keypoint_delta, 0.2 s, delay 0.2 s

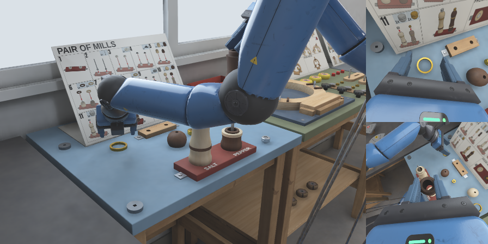R 130 145 844, -66 71 -27, -38 0 93, 36. L -183 381 878, -15 71 69, 98 0 21, 73. Base. Camera 422, 0 38 93, 100 0 0

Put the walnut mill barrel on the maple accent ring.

R501528500487500534514500468 L500500500 B500500500
